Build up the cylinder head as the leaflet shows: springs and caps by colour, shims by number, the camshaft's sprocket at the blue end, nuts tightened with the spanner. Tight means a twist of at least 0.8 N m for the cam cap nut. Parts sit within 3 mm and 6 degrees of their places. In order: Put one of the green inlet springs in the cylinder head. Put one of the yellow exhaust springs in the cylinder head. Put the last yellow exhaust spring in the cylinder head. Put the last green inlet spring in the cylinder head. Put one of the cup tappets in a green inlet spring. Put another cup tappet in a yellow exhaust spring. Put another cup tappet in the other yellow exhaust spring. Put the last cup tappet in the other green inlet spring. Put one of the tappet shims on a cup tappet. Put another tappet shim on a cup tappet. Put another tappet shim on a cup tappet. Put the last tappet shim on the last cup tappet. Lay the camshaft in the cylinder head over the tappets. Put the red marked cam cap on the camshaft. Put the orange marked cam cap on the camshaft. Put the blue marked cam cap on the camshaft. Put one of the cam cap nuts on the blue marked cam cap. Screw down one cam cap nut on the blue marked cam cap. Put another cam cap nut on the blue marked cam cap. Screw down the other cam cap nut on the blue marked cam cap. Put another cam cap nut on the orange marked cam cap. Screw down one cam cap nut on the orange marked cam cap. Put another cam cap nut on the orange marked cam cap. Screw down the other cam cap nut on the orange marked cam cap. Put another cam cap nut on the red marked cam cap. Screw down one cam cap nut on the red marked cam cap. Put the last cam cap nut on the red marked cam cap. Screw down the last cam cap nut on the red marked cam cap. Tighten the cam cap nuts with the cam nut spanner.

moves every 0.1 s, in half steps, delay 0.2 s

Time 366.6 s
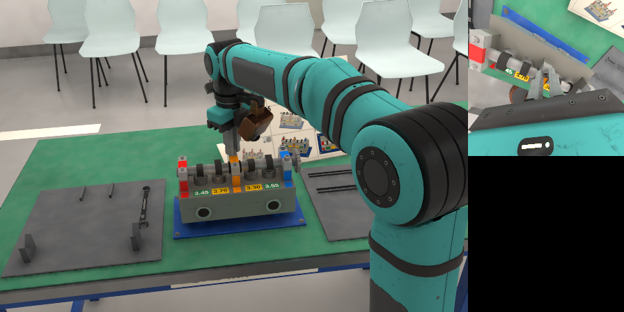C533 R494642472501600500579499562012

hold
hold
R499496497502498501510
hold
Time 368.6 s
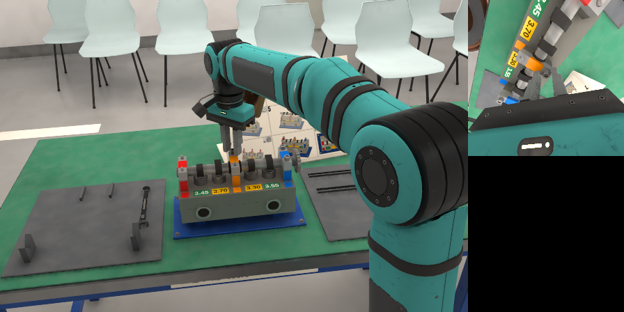C533 R494642472500600500409500543022

R501498498500368500500
R502498498500366500500
R502498498500366500500
R503496499500368500500
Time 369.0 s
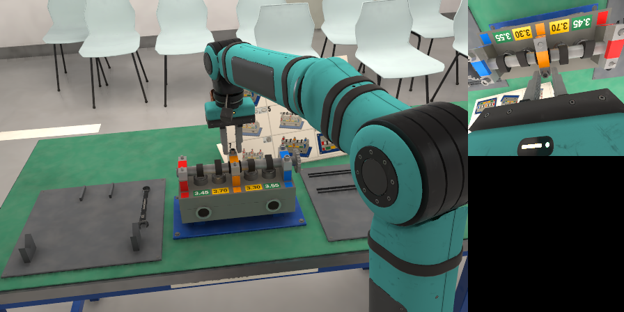C533 R494642472500600500408500462022

R501496498500368500500
R503498497500368500500
R503498498498368501500
R501498497498368501500
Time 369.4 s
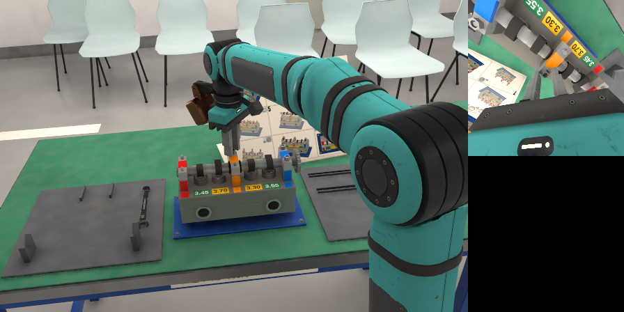C533 R494642472501600500466500406022

R502496500500368500500
R502496498500368500500
R502496499500368500500
R501498498500372500500
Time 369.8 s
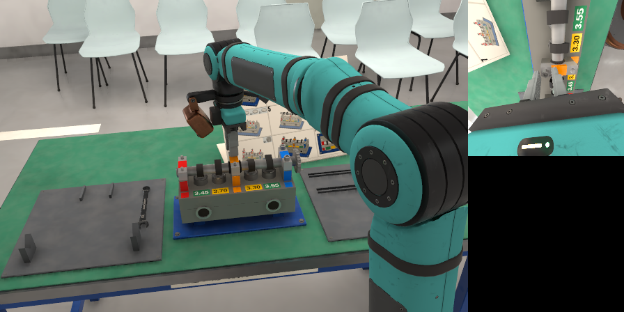C533 R494642472501600500546500411022

R501498498500408500500
R502498499500454500478
hold
hold
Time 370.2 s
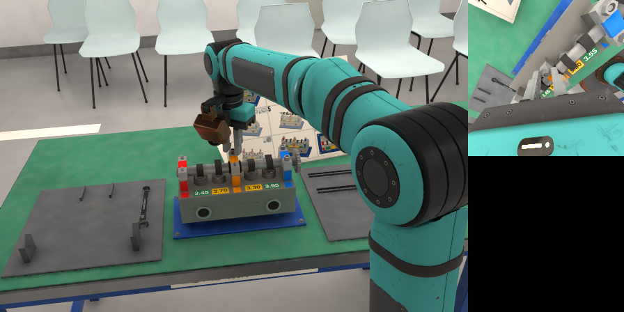C533 R494642472500600500589500454015

R502498499500500500500
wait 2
R501498497500546500500
R501498497500592500500
R501498497500626500500
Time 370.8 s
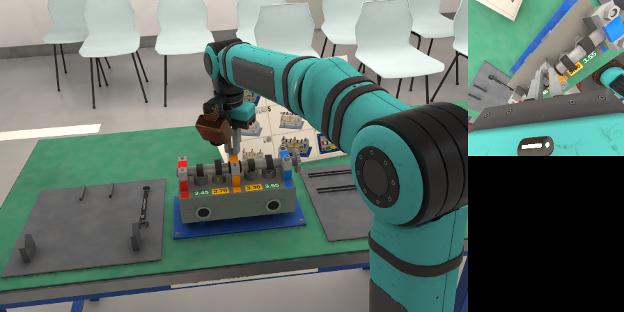C533 R494642472501600500586500449012

R502498499501632502500
R501498498502632501500
R501498498502632501500
R503498497500632500500
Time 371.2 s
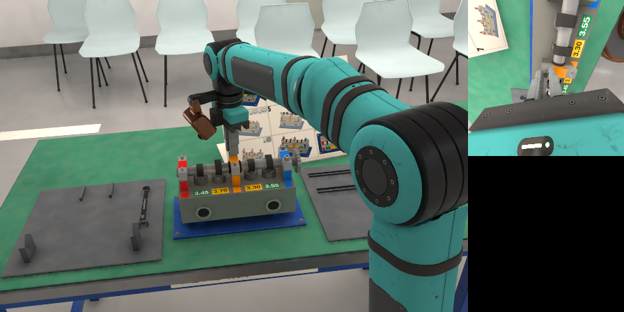C533 R494642472501600500523500403012

R502498496500634502500
R502498498500634502500
R503498497500632500500
R502498496500632500500
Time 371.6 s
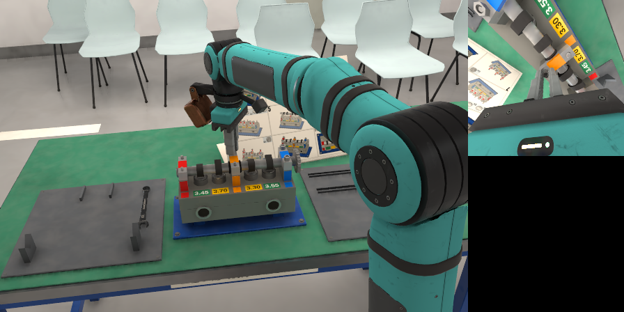C533 R494642472500600500444500417012

R501498496500632500500
R500498496500632500500
R501498496500632500500
R501498496500632500500
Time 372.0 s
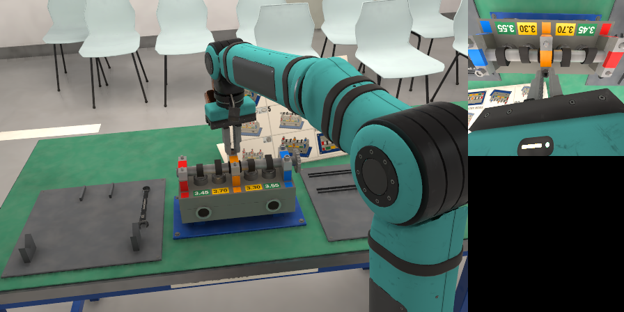C533 R494642473500600500401500486012

R500498496500634500500
R501498496500634500500
R500498496498632501500
R499498496498632501500
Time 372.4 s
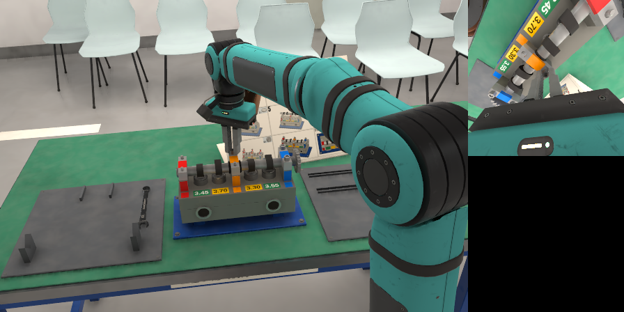C533 R494642472500600500423500564012

R500498497499632502500
R499498497500632500500
R499498496499632502500
R498498496500630502500
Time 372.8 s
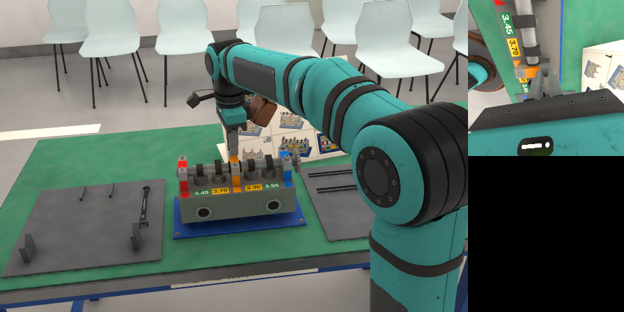C533 R494642472500600500495500600012

R499498496498604502500
R499498498498574501500
R499498498498552501500
R499498498500546500500
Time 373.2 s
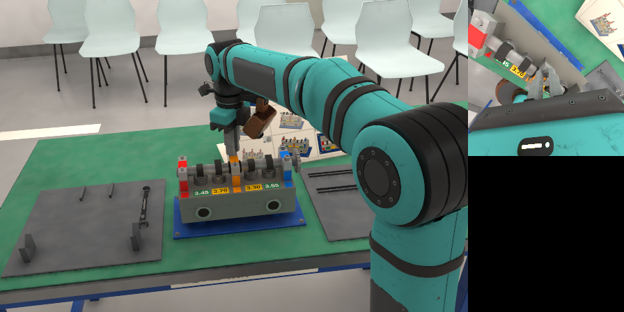C533 R494642472500600500559500581012

R499498498500544500500
R499498499501542501500
R500498497500534503500
hold
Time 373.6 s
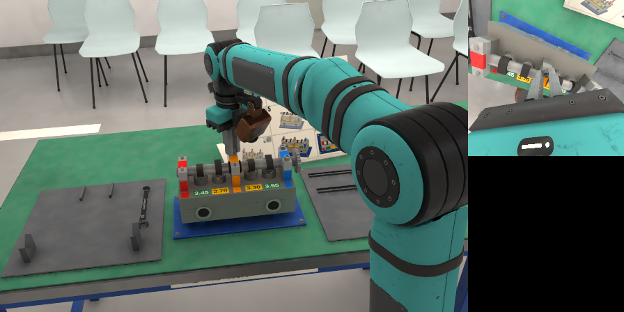C533 R494642472501600500579499561012

hold
hold
R499498497500500500510
hold
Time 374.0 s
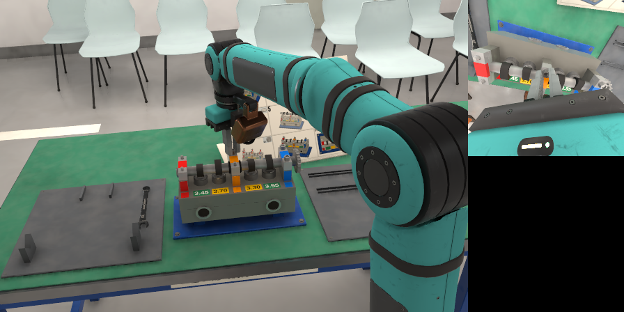C533 R494642472500600500584500554012

hold
hold
R503496499500492500500
R503496499500454500500
R501498498500410500500
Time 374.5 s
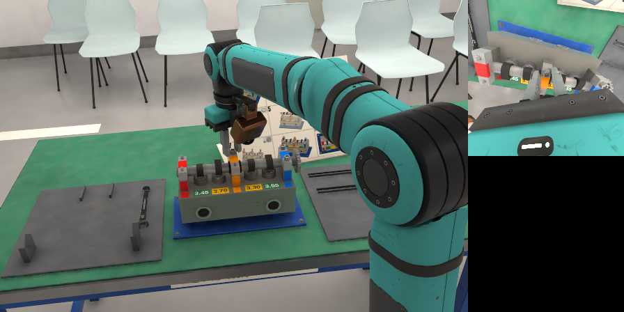C533 R494642472500600500584500554022

R501498498500378500500
R501498499500368500500
R502496499500366500500
R501496497500366500500
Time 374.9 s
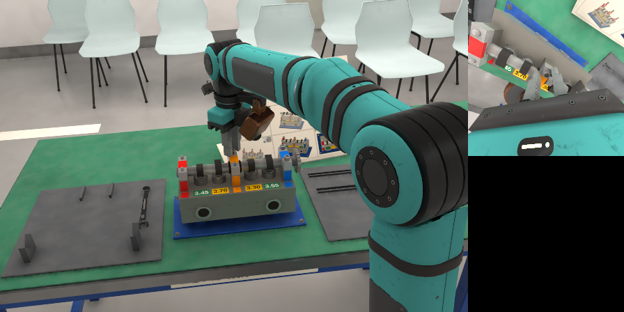C533 R494642472500600500543500590022

R502496498500366500500
R502498496500366500500
R503498497500366500500
R502498496502374501500
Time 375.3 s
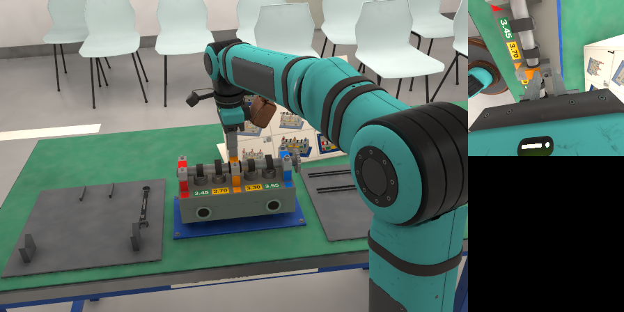C533 R494642472500600500462500592022

R501496498502412501500
R502496499501458502478
hold
R502498499500500500500
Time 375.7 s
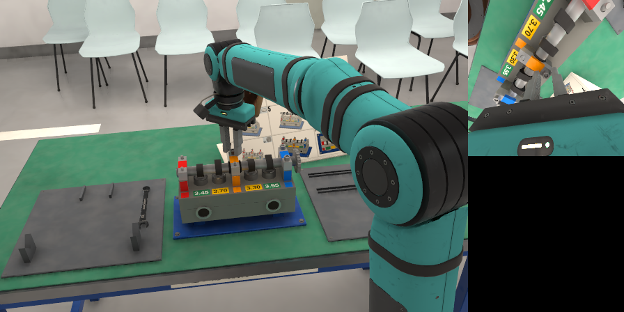C533 R494642472500600500412500547022

R502498499500500500500
hold
hold
R502498499500546500500
R502498499500594500500
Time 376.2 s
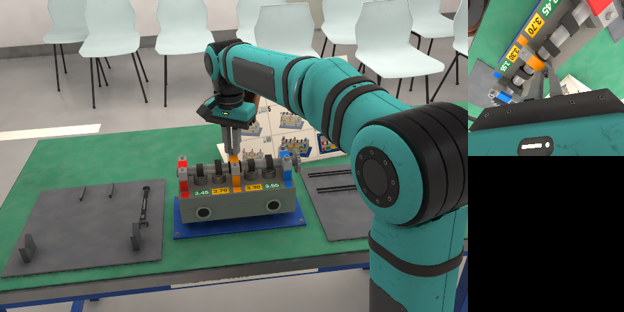C533 R494642472500600500411500545012

R502498499500626500500
R502498499500634500500
R501498498500634500500
R501498498500634500500
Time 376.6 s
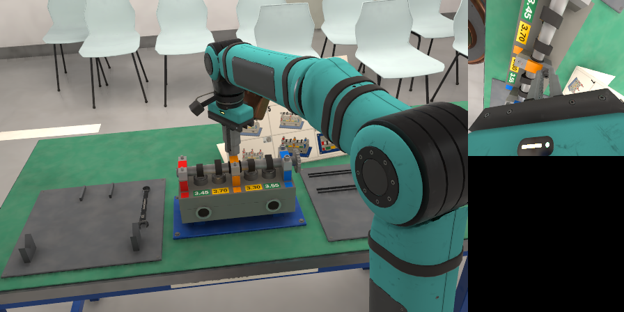C533 R494642472500600500448500586012

R503498497500634500500
R502498498500634500500
R502498498500634500500
R503498497500626500500
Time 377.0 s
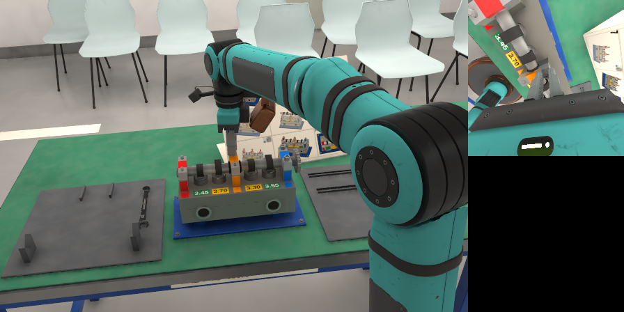C533 R494642472500600500529500596012

R502498496500586500500
R501498496499542501500
hold
R501498498500494500500
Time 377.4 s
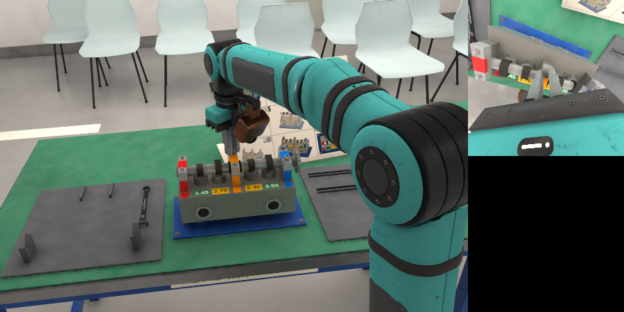C533 R494642472500600501583499556013

hold
hold
hold
hold
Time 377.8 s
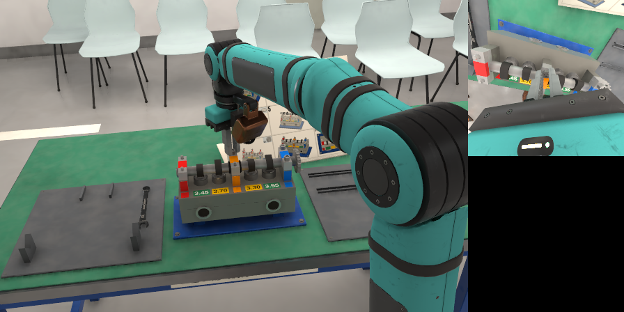C533 R494642472500600501582499557013

R501498498500500500511
R501498498499500502500
hold
hold
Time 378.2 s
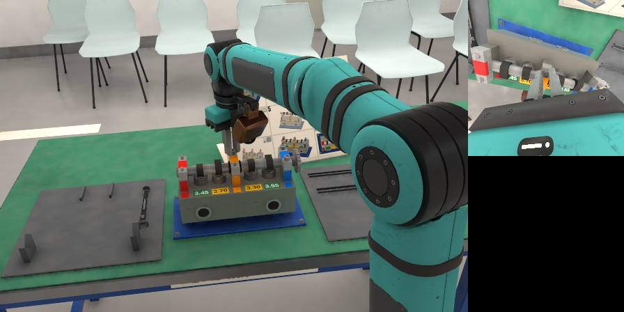C533 R494643472500600500582500558024

hold
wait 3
R506474499
R513452502500498500500
R545442512500484500500
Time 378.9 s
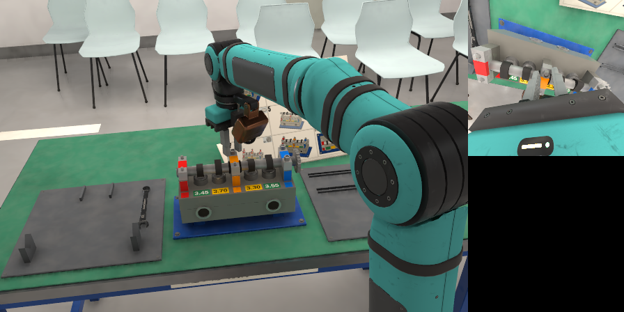C533 R494642473500600500582500557024

R579452524500466500503
R614474538500448500500
R634496546500440500500
R646516550501436499500
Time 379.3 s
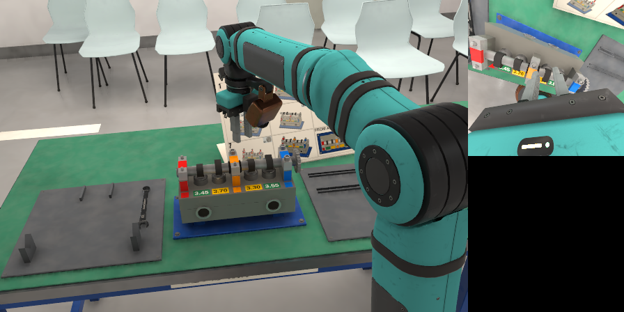C533 R505633476500600500571500571027

R647526551502434499500
R647532549502432499500
R645538549502432499500
R645544547502432499500
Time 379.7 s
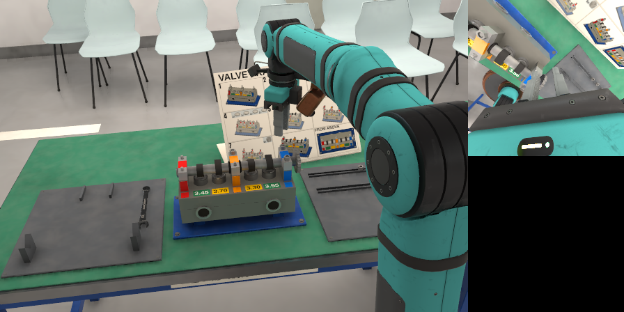C533 R531637486499600500536501593027

R643550546501434498500
R639556546502434498500
R637562546502434498500
R630574544502432498500
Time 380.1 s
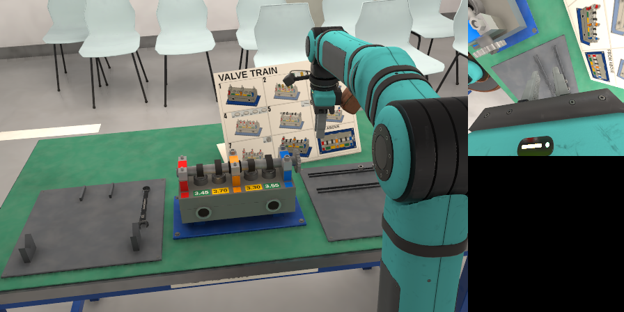C533 R557646494499600500496500600027

R621584541500434498500
R597596532501438498500
R573596523501446498500
R543580512501462498500
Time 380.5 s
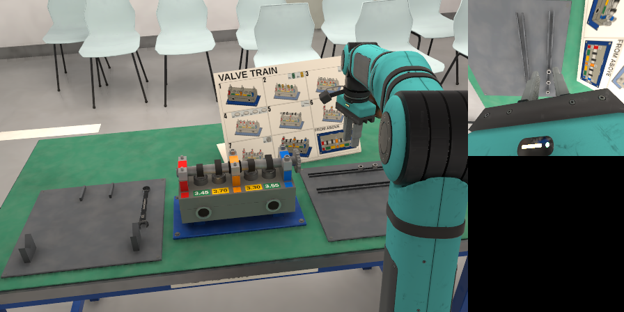C533 R578660502499600499456500590027

R520558505501478498500
R507532500
hold
hold
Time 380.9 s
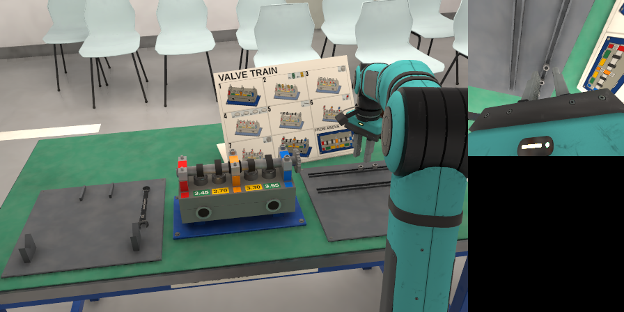C533 R584673504499600499441500580027

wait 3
R498498499
hold
hold
R498514499
R497532500501500498500
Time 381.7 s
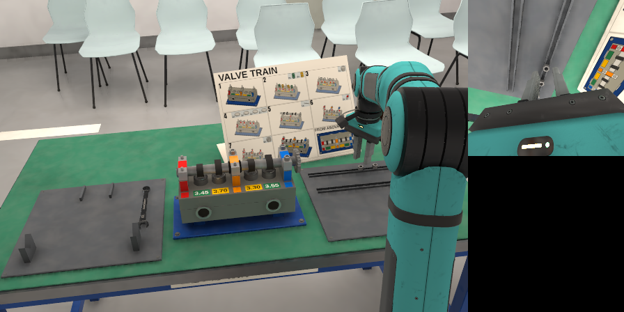C533 R584673504500600499441500581027

R497538500
R498528499
R500514497
hold
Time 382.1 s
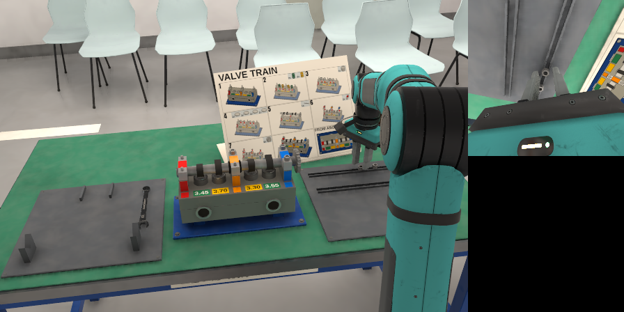C533 R584679504500600500441500581027

hold
hold
R498496499500500500473
hold
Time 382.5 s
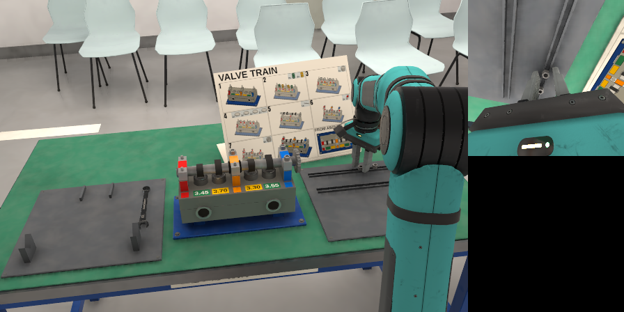C533 R584680504500600500441500581027

hold
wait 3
R495476496
R488452493500490500500
R469428482500454500500
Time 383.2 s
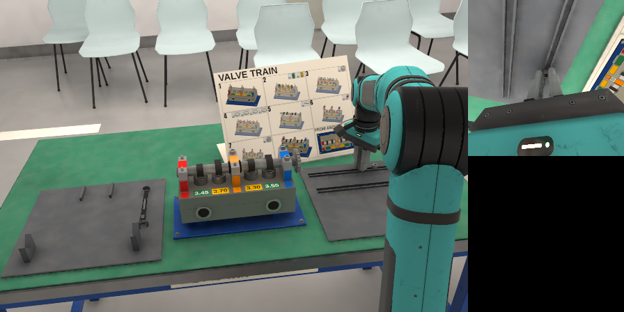C533 R584680504500600500441500581012

R451418473500416500500
R433418464501388501500
R423424460501378502500
R417432457500376500500
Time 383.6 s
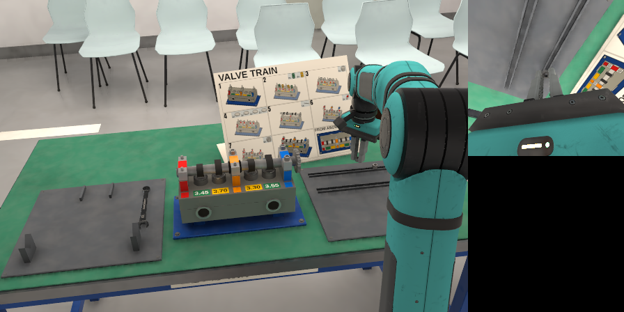C533 R578668501500600500418500557012

R414436456500376500500
R412440454498376500500
R411442453498374502500
R410444452498374501500
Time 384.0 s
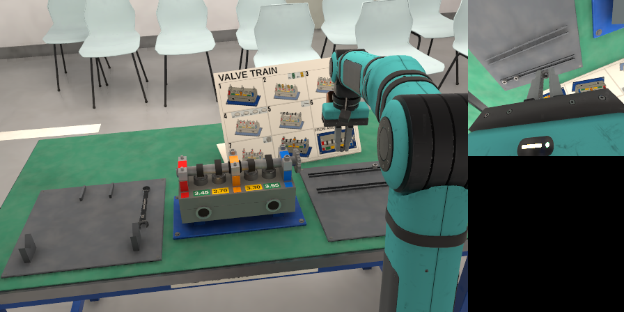C533 R563656494501600500401501483012

R409446454499374502500
R409448454499376502500
R407450453498376501500
R408450450498376501500
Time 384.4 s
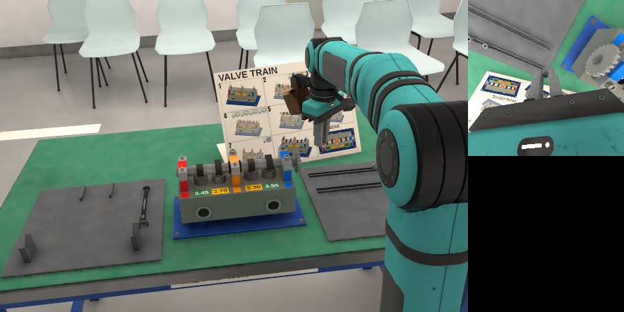C533 R547646486501600500443500418012

R406452451499376503500
R407454451500376502500
R405460453500376502500
R404464450500374500500
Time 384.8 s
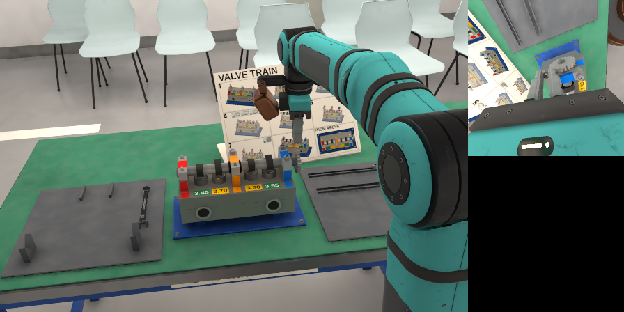C533 R530637477500600500517500401012

R403468449498374499500
R401476448499374502500
R402488450498376501500
R410512454498378501500
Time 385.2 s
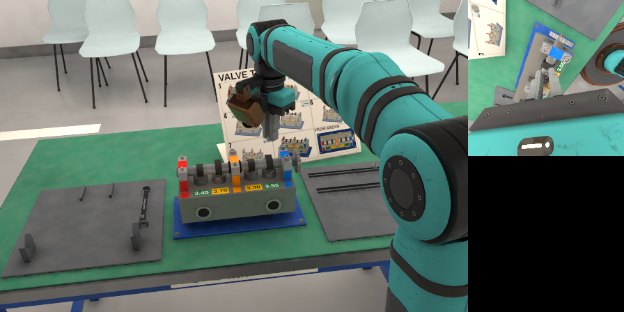C533 R513631468501600500582500443012

R424534460500386500500
R450546472500416500500
R475542485500452502500
R491526492500480502500
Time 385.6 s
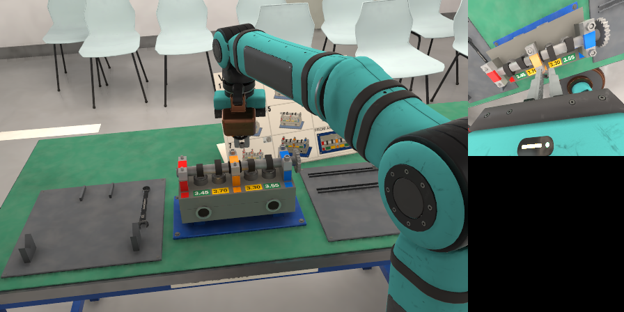C533 R497634461501600500599499513012

hold
hold
hold
hold
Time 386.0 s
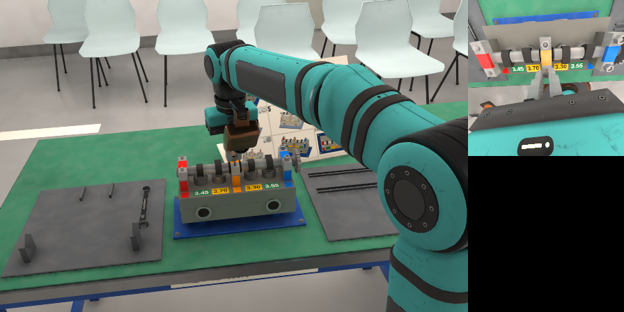C533 R495639460500600500596500527012

R502498499
R504498499
R506498500
hold
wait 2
